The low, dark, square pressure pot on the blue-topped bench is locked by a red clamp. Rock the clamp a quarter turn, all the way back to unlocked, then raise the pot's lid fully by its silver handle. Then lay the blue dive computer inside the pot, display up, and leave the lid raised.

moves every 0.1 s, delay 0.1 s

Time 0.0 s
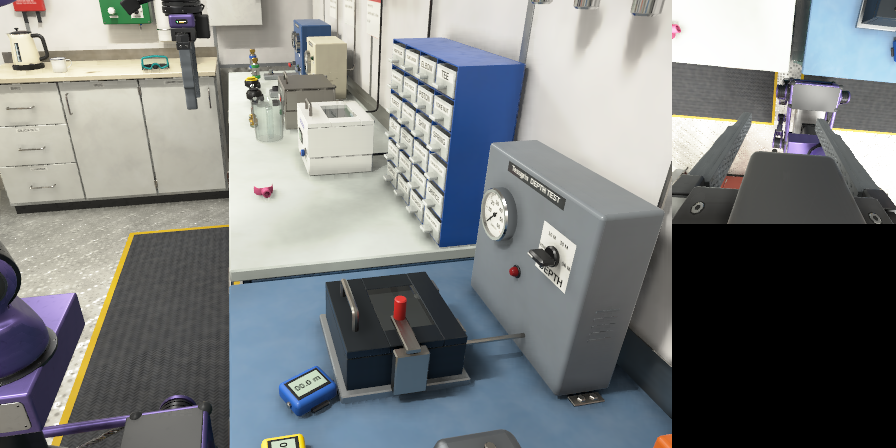C527 R437554476500600500518500402080e374512419

hold
R505502496500499500500
R512506489501497499495
R521510481501495498500
R527512475501492498496
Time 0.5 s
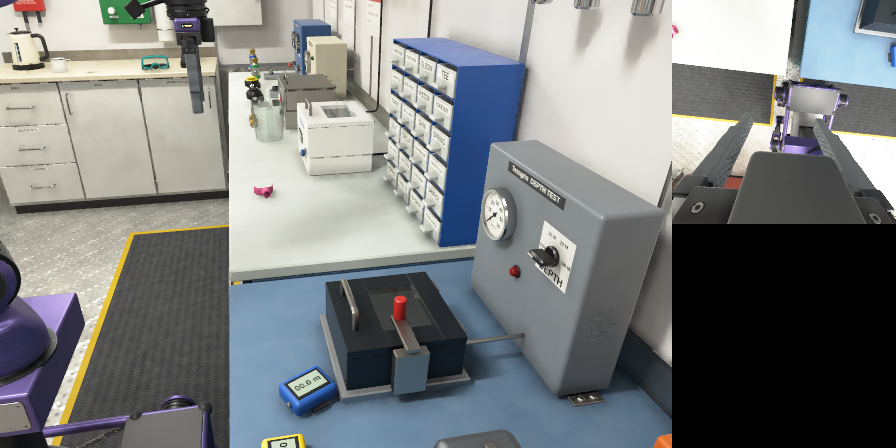C527 R440556473501600501521500402075e374512419

R533515471502491498500
R535516468502491497497
R536516467502491497500
R536517468502491497496
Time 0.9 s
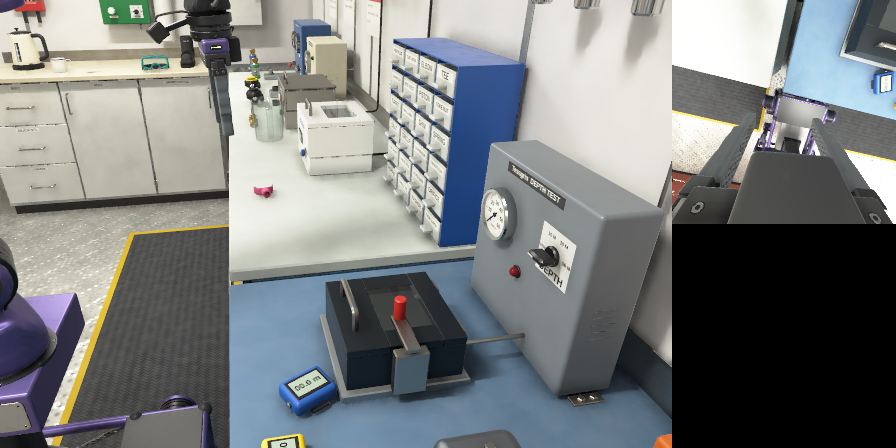C527 R454562460504600504535502406069e375512417

R536517468501491497500
R536516468501490497497
R536516468502490497500
R536516467502491496496
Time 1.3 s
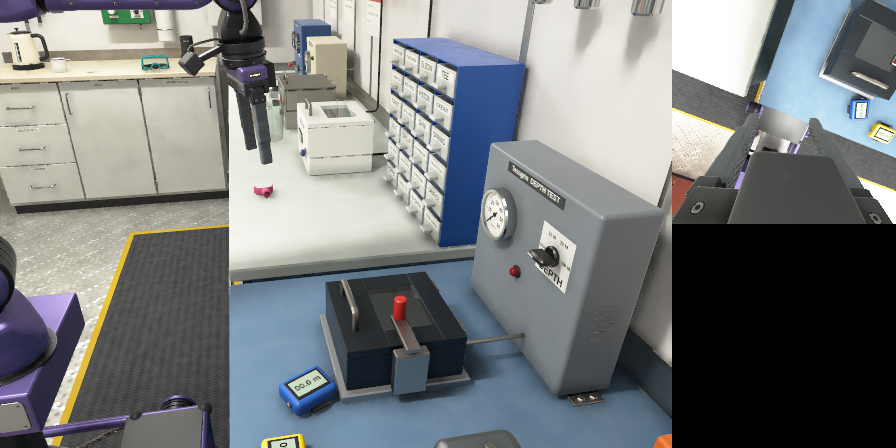C527 R470570445507600507548503412062e380512417

R535516467502491496500
R535517468502491497497
R536517468502491497500
R536516468502490497497
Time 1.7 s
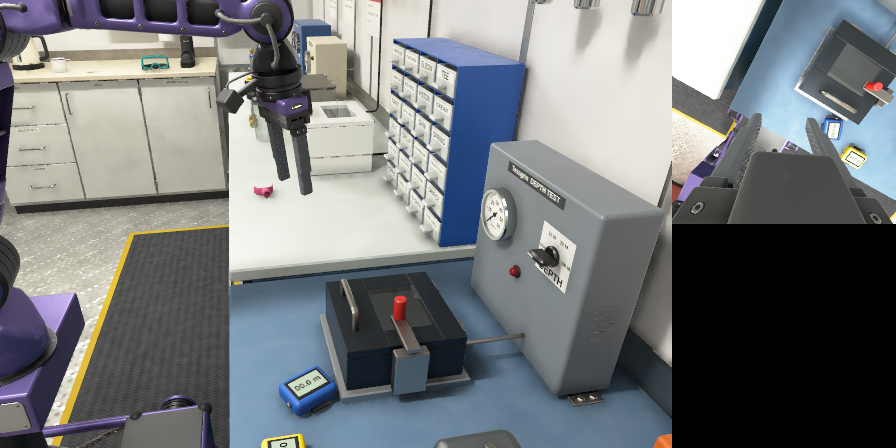C527 R485577431510599511560503420055e390515417

R535516468501490497500
R536517467501491497496
R535517468502491496500
R535517468502491496497
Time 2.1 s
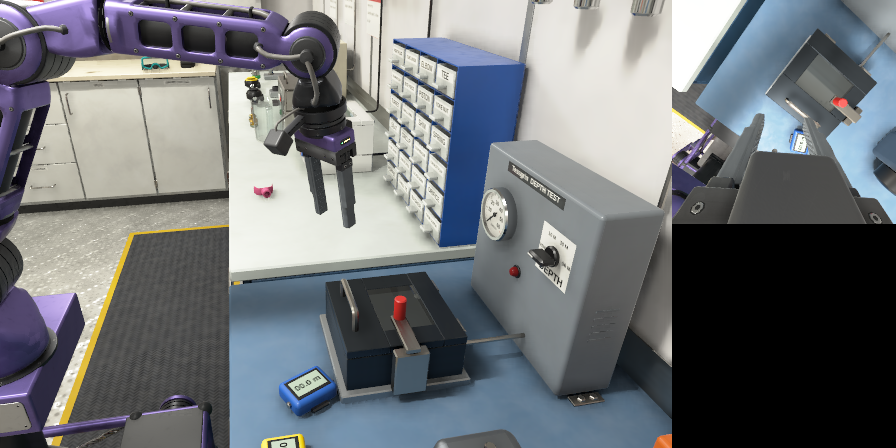C527 R501584416512598515571502430048e404520415

R535517468502491497500
R535517468502491497500
R530522476502492497500
R522530488501495498500
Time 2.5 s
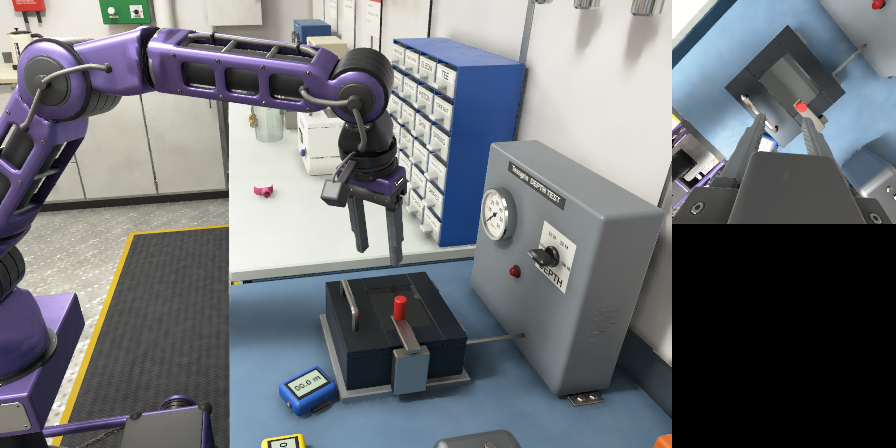C527 R516592402514597520580501441045e419530408

R514530497500498499500
R507523502
R502513503500500499500
hold
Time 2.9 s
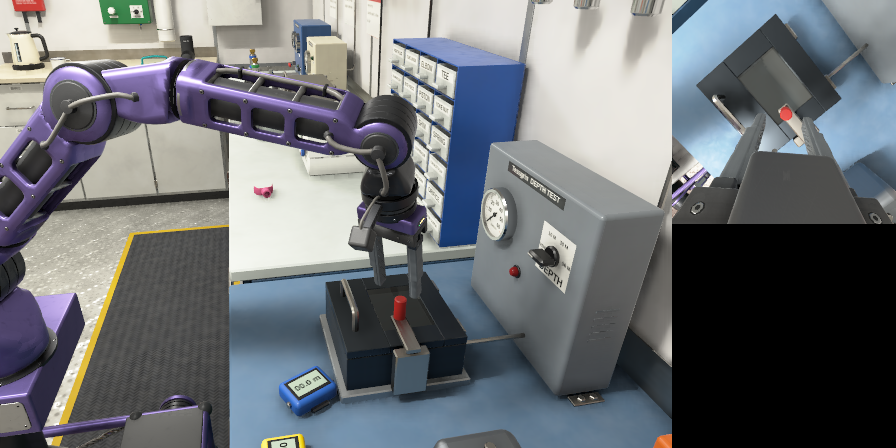C527 R521603401514597521583500444045e426536405

R500501500
hold
R500500500500500500495
R501504500
R502512500500500500490
